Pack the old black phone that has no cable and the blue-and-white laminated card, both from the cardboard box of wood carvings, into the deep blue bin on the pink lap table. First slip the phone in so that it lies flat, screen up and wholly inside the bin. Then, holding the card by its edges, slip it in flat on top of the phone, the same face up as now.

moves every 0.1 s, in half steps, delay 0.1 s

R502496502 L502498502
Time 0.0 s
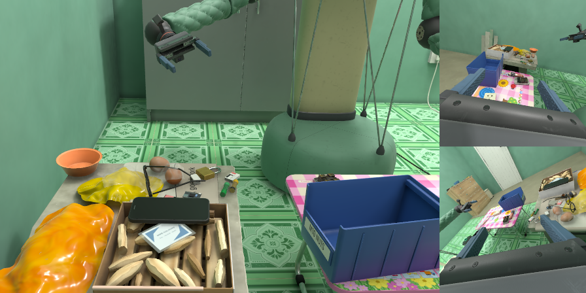C525 R484566524556521420418531452110e532523661 L645570455405518475477513596110e691548594

R500498494498504498500
R500500482496508496500
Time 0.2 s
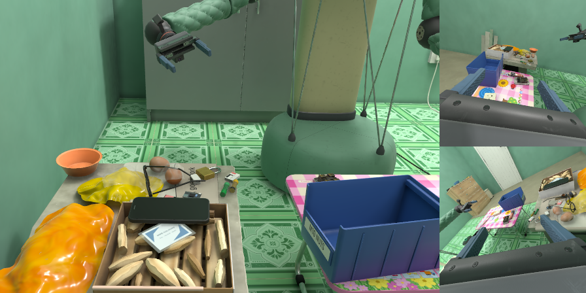C525 R484566524555521419418531452110e532523661 L645570455405518475477513596110e691548594

R500504466492514492500 L500498500
R499506450488522490500
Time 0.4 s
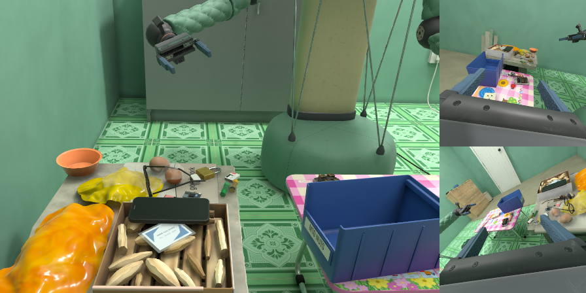C525 R484567521553518417417532454110e533524660 L645570455405518475477513596110e691548594

R497508440486528488500
R497508436486530486500
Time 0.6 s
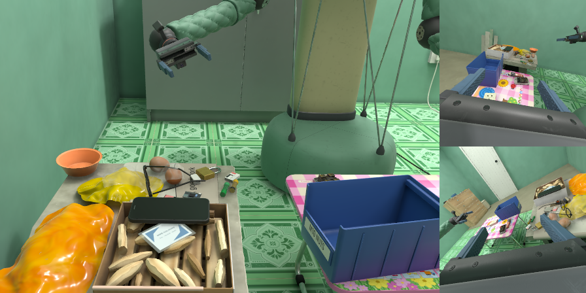C525 R484568515545512412414534461110e538528656 L645570455405518475477513596110e691548594

R497508434488532484500
R497510432488532484500
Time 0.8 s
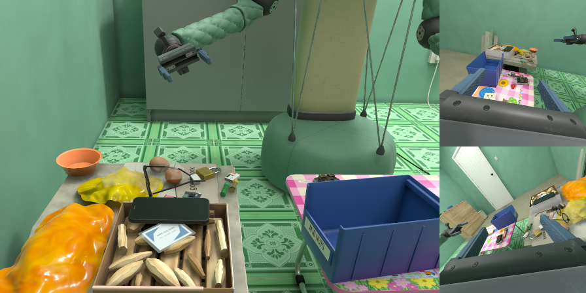C525 R483569508535505407413537469110e545533649 L645570455405518475477513596110e691548594

R497510432490532484500
R495510430492532482500
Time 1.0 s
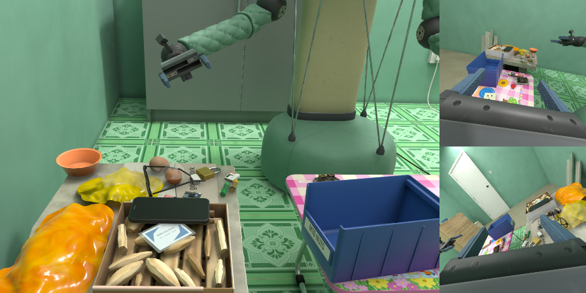C525 R483570500524499403412541478110e553537642 L645570455405518475477513596110e691548594

R497510428492532482500e539520449
R497510426494534484500e516512464
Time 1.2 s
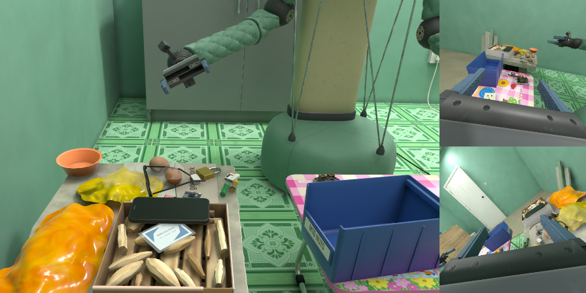C525 R482572492512495401413547487110e559540635 L645570455405518475477513596110e691548594

R495510428496534484500e506510470
R497512424498534482500e507512462
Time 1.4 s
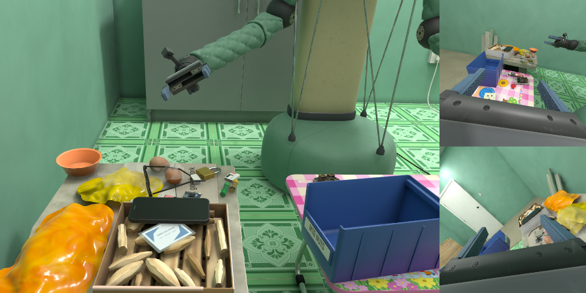C525 R482573484499493400415552497110e561541631 L645570455405518475477513596110e691548594

R497512422502532480500e501512460
R499512418504532480500e499512454
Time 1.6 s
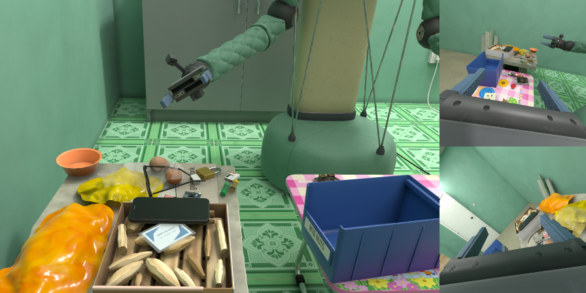C525 R482575476487493401419558507110e562543627 L645570455405518475477513596110e691548594

R499514418506532482500e509516442
R501516418510530482500e527518426
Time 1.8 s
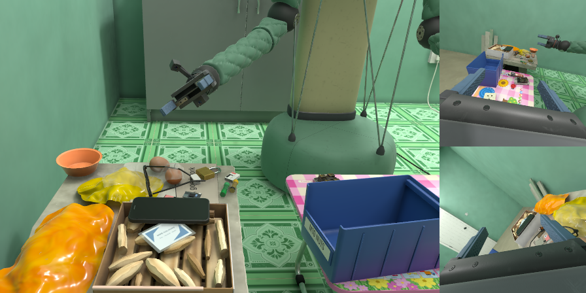C525 R481577466474496403425564517110e562544622 L645570455405518475477513596110e691548594

R503514420512528482500e531514420
R505512422514528484500e525510422
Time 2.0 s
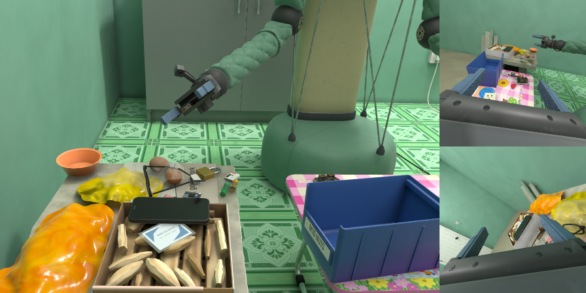C525 R481579457464502407432568528110e565546614 L645570455405518475477513596110e691549594

R505510436514522488500e515508434
R505508452512516490500
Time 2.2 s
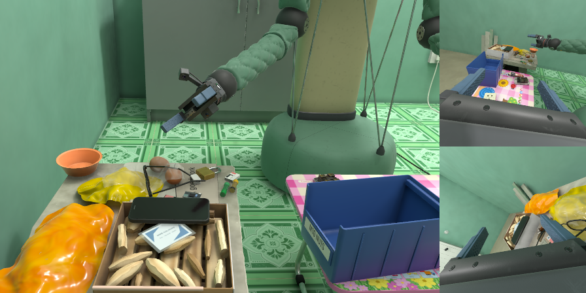C525 R482581449455509411439570538110e568547606 L645570455405518475477513596110e691548594

R503506460512514492500
R505506454514516492500
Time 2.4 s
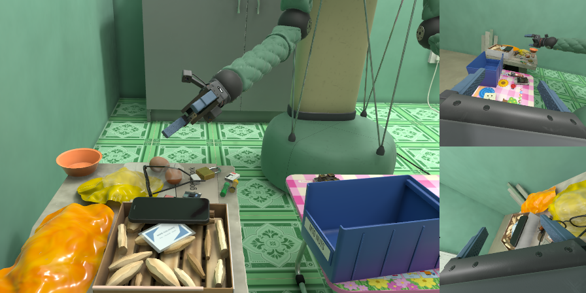C525 R482582444451514414444570544110e569548600 L645570455405518475477513596110e691548594

R507508446518518492500
R509512438524520490500
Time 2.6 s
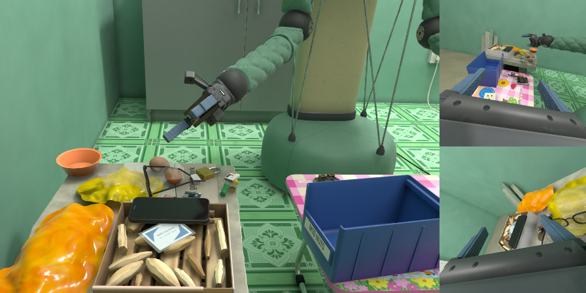C525 R483583439446521418449569551110e569548595 L645570455405518475477513596110e691548594

R509512434528520490500
R511512438530520490482
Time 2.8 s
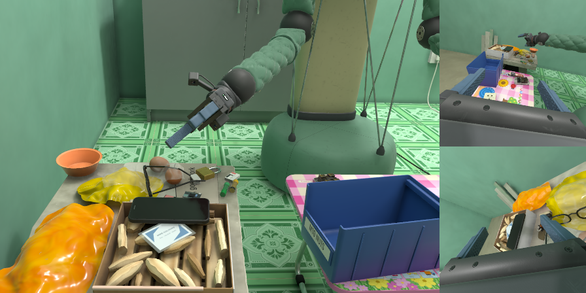C525 R484585432441530425455565561110e569548588 L645570455405518475477513596110e691548594

R513510442532520492500
R515510448532520494500
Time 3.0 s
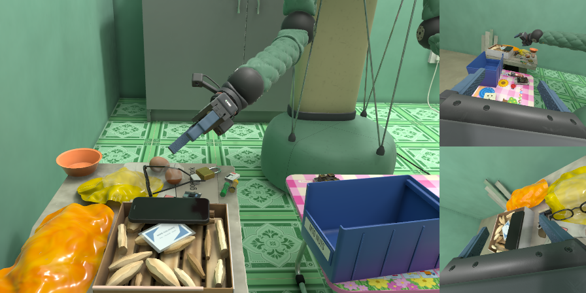C525 R485586425437540434462558572094e569548578 L645570455405518475477513596110e691548594

R515508452530520496500
R513506456532518496500
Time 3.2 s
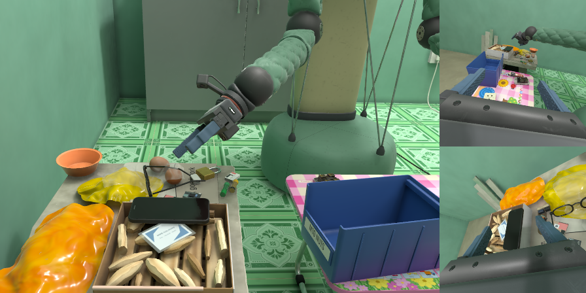C525 R486588419433549444469550581092e571547568 L645570455405518475477513596110e691548594

R513506458532518496500
R515506460532518496500
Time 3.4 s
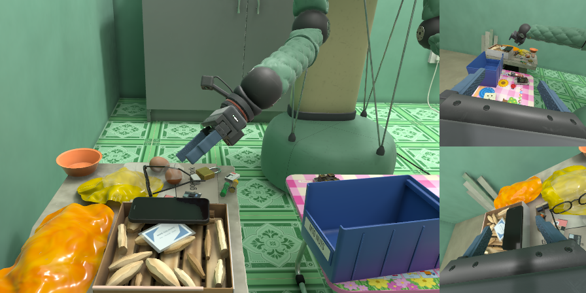C525 R488589414430556455475539588092e574545557 L645570455405518475477513596110e691548595

R514508464532518498500
R514504464534518498500e493464400
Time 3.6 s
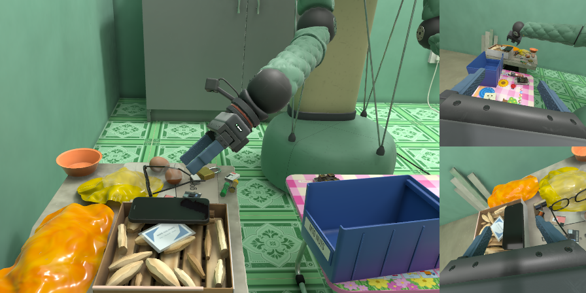C525 R489590410428561467482529594092e575542547 L645570455405518475477513596110e691548595

R514504470532516498500
R512502470530516498500 L500496502
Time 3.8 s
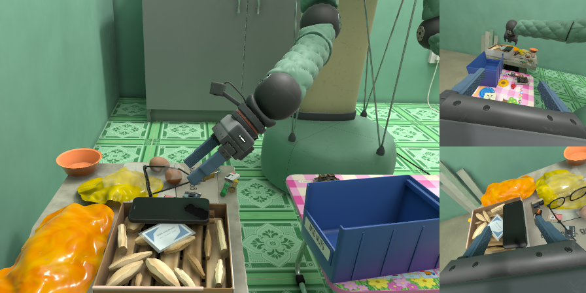C525 R491591406426565480488517598092e575538537 L645570455405518475477513596110e691548595

R510502478524512498500
R508500486516508500500
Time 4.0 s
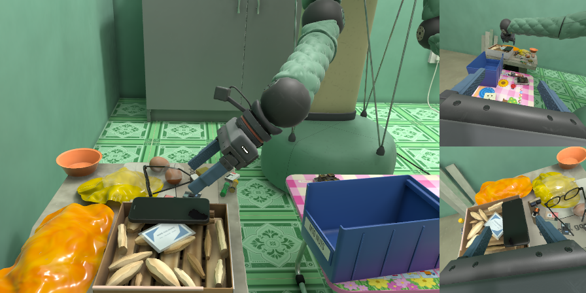C525 R492592403426566491494506600092e574534527 L645570455405518475477513596110e691548595

R506498494510506500500
R502496498
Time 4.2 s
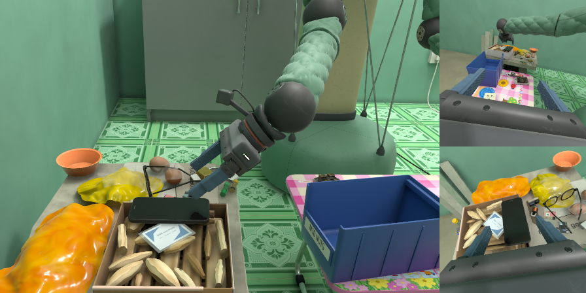C525 R493592402425566497496501600092e573531522 L645570455405518475477513596110e691548595

hold
hold
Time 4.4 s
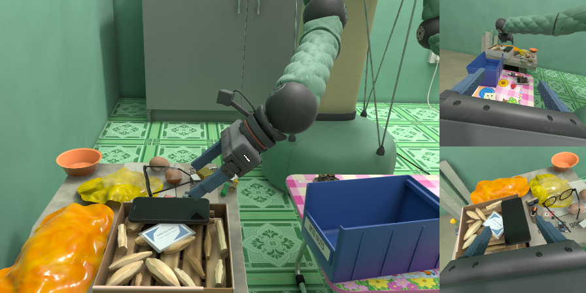C525 R493592402425567498497500600092e573530520 L645570455405518475477513596110e691548595

hold
hold
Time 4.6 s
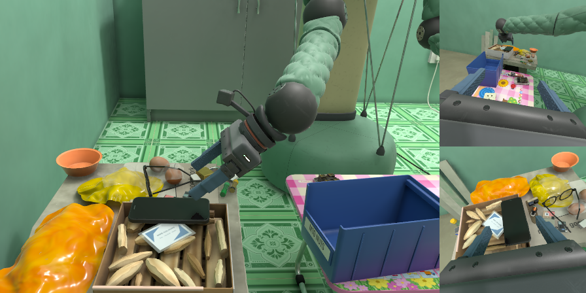C525 R493592401426567498497500600092e573530520 L645570455405518475477513596110e691548595

hold
R500494502
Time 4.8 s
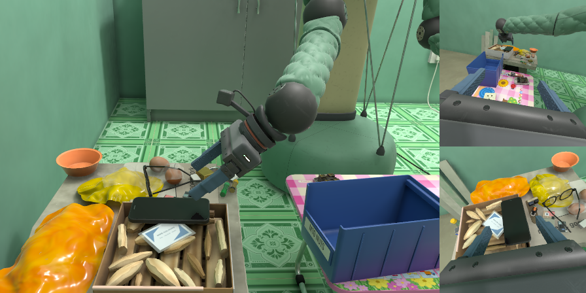C525 R493592401426567498497500600092e573530520 L645570455405518475477513596110e691548595

hold
hold
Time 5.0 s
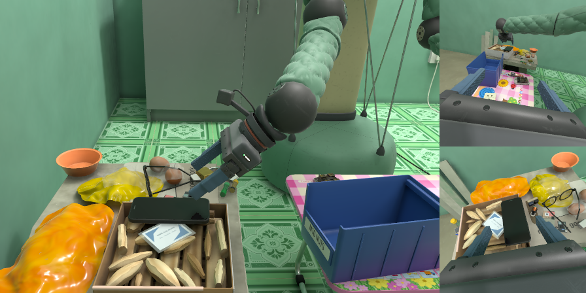C525 R493592402426567498497500600092e573530520 L645570455405518475477513596110e691548595

R498500502
R486510502
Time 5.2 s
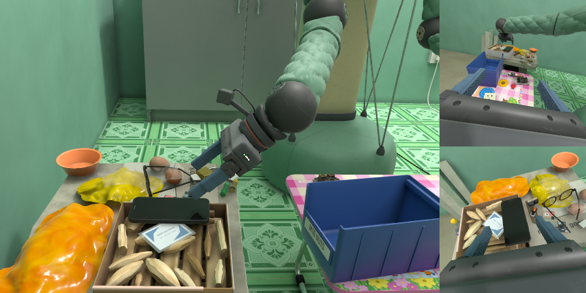C525 R493592402426567498497500600092e573530520 L645570455405518475477513596110e691548595

R472522500
R460536499
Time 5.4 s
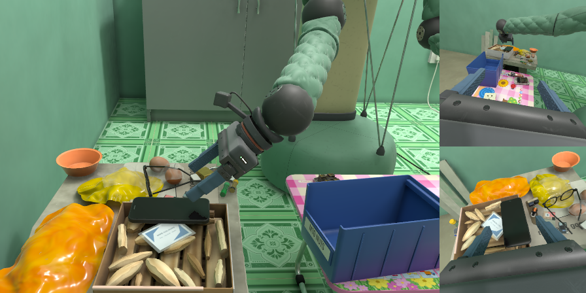C525 R491594402425567498497500600092e572530520 L645570455405518475477513596110e691548595

R454544499
R458544499
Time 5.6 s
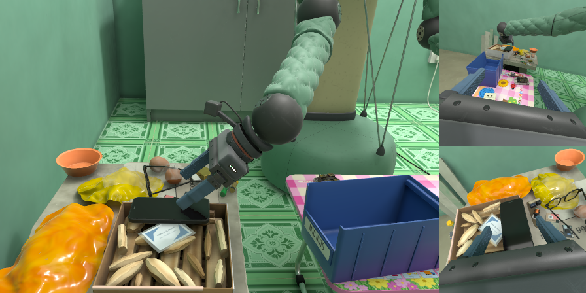C525 R486599401425567498497500600092e569530518 L645570455405518475477513596110e691548595

R470536500
R482528502
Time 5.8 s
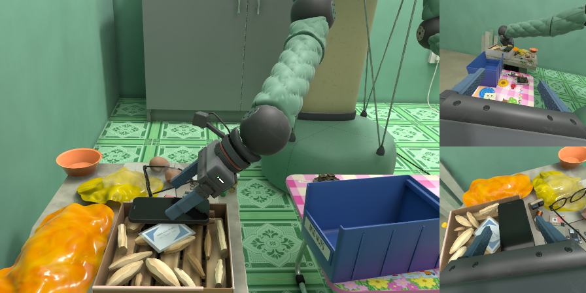C525 R482604401425567498497500600092e564529516 L645570455405518475477513596110e691548595

R490518502
R496508502
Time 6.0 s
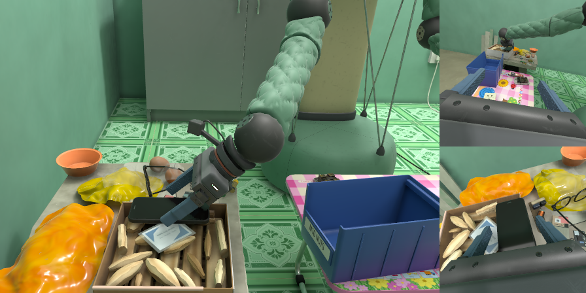C525 R480607401425567498497500600092e561528515 L645570455405518475477513596110e691548595

hold
hold
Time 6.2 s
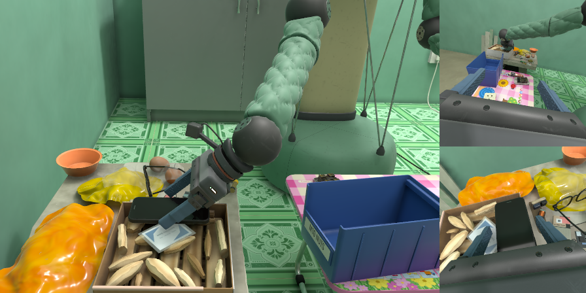C525 R480608401425567498497500600092e560528514 L645570455405518475477513596110e691548595

R500496500500500500469
hold
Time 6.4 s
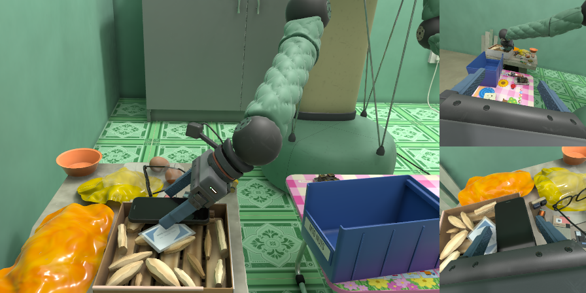C525 R480608401426567498497500600092e560528514 L645570455405518475477513596110e691548595

hold
R502496502
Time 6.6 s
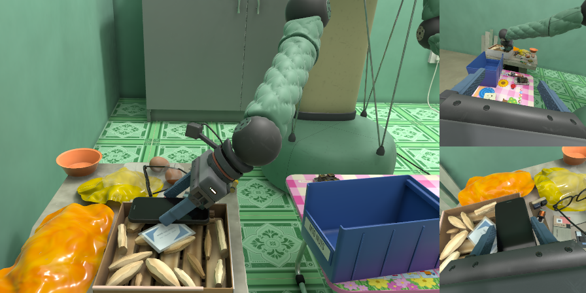C525 R480608401425567498497500600073e560527514 L645570455405518475477513596110e691548595

hold
hold
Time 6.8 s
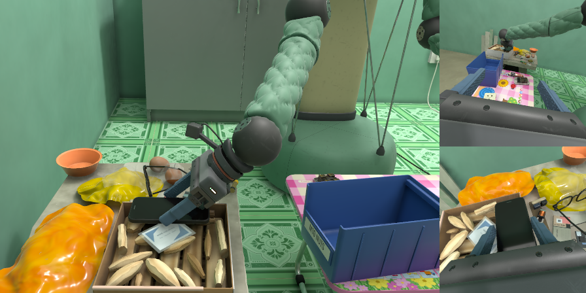C525 R480608401425567498497500600073e560527514 L645570455405518475477513596110e691548595

hold
hold
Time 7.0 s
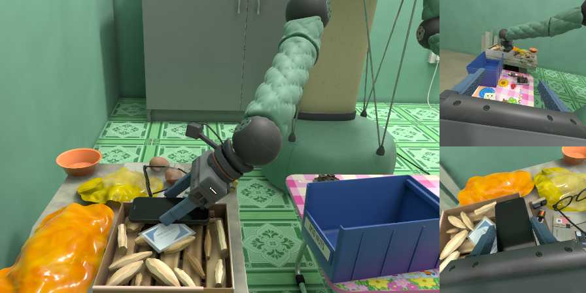C525 R480608401425567498497500600073e560528514 L645570455405518475477513596110e691548595

hold
hold
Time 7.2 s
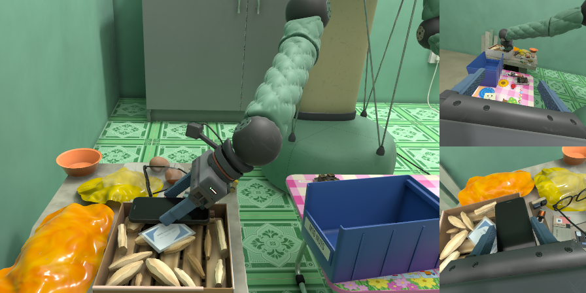C525 R480608401425567498497500600073e560528514 L645570455405518475477513596110e691548595

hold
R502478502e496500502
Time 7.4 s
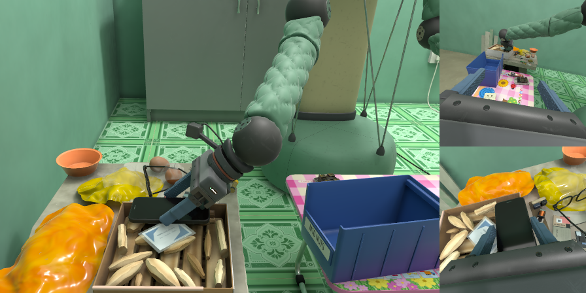C525 R480608401425567498497500600073e560528514 L645570455405518475477513596110e691548595

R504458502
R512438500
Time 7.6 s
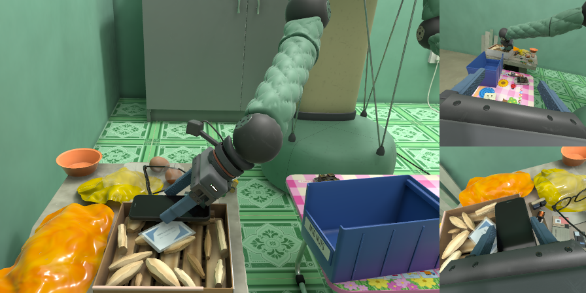C525 R480605401426567498497500600073e560528515 L645570455405518475477513596110e691548595

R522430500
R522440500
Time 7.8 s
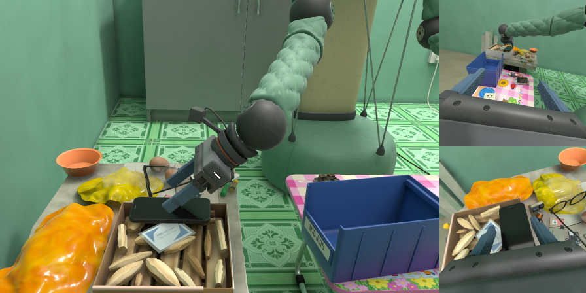C525 R482599401426567498497500600073e564529517 L645570455405518475477513596110e691548595

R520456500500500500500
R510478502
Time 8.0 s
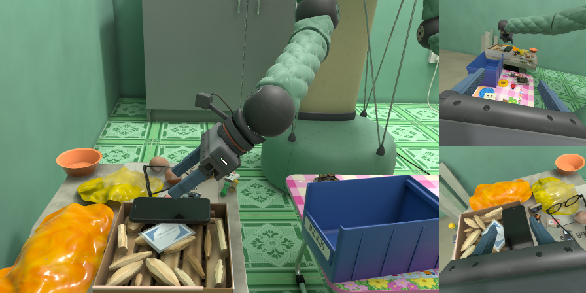C525 R484593401426567498497500600061e568530518 L645570455405518475477513596110e691548595

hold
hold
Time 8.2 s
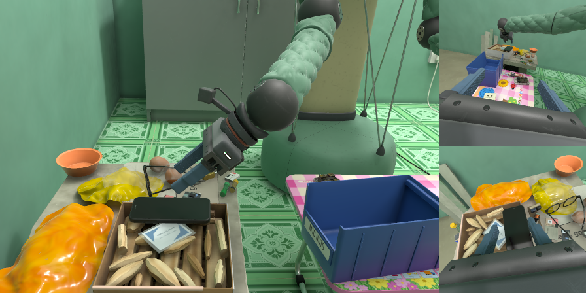C525 R485591401426567498497500600061e569530518 L645570455405518475477513596110e691548595

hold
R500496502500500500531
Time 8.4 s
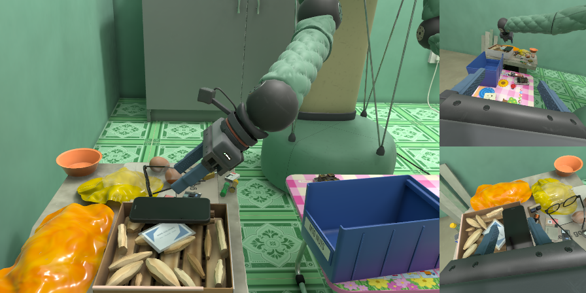C525 R485592401426567498497500600061e569530519 L645570455405518475477513596110e691548595

hold
hold
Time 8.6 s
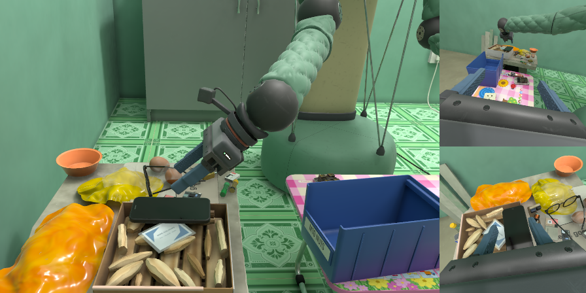C525 R485591401426567498497500600075e569530519 L645570455405518475477513596110e691548595

hold
hold
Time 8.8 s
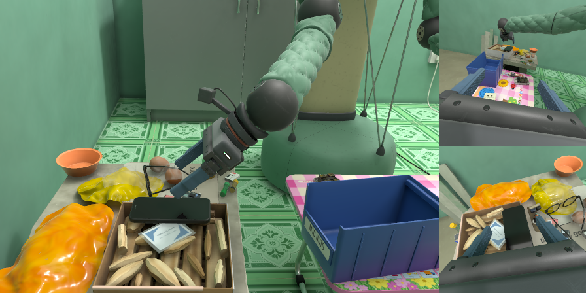C525 R485591401426567498497500600092e569530519 L645570455405518475477513596110e691548595

hold
R496512500
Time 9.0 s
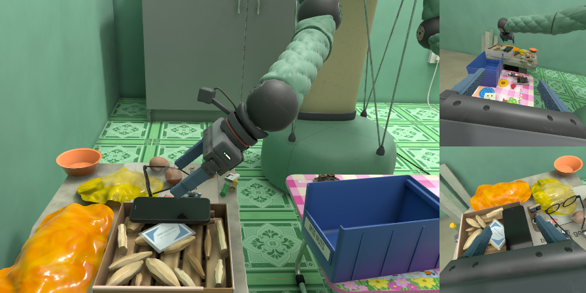C525 R485592401426567498497500600092e569530519 L645570455405518475477513596110e691548595

R492528500
R486542502
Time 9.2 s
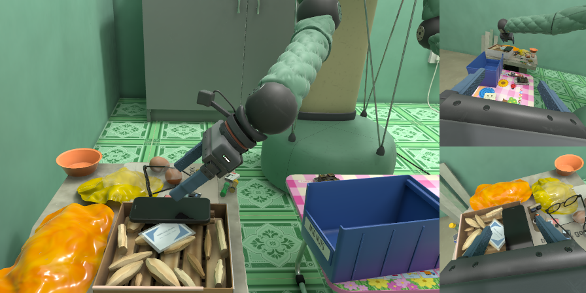C525 R484594401426567498497500600092e569530518 L645570455405518475477513596110e691548595

R484550502
R484546502
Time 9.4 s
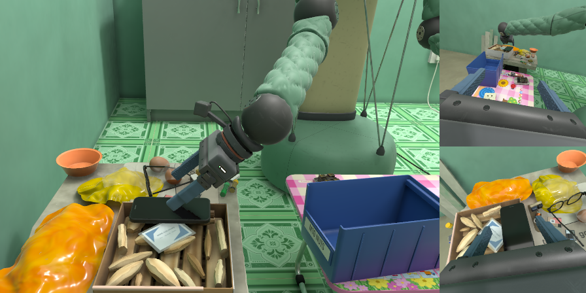C525 R483599401426567498497500600092e566529517 L645570455405518475477513596110e691548595

R488536500498498500500
R492522500
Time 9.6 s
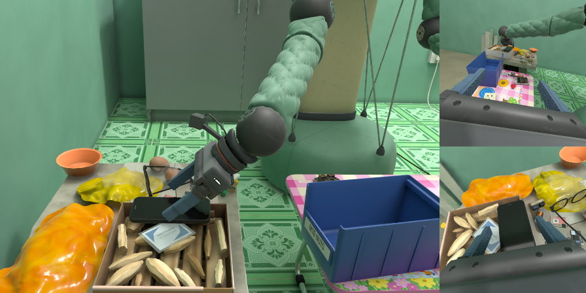C525 R481604401426567498497500600092e563528516 L645570455405518475477513596110e691548595

R494514502
R496506502
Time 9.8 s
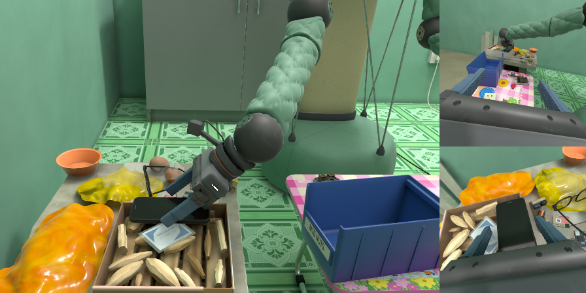C525 R480607401426567497496500600092e562528515 L645570455405518475477513596110e691548595

hold
hold
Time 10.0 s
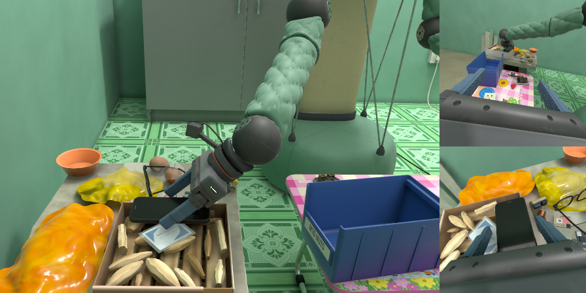C525 R480608401426567497496500600092e561528515 L645570455405518475477513596110e691548595

R502496502500500500469
hold
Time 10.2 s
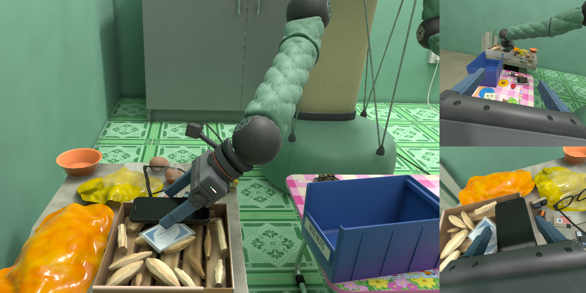C525 R480608401426567497496500600092e561528515 L645570455405518475477513596110e691548595

hold
hold
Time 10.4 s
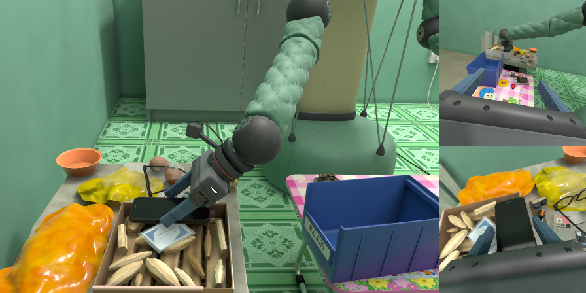C525 R480608401426567497496500600073e561528515 L645570455405518475477513596110e691548595

hold
hold
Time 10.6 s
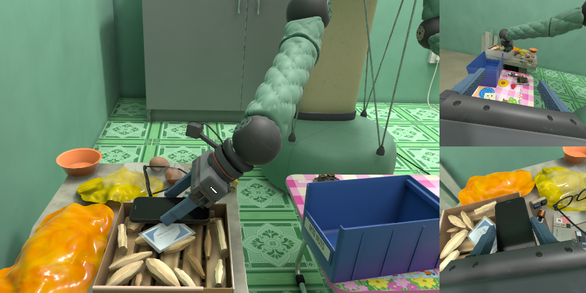C525 R480608401426567497496500600073e561528515 L645570455405518475477513596110e691548595

hold
hold
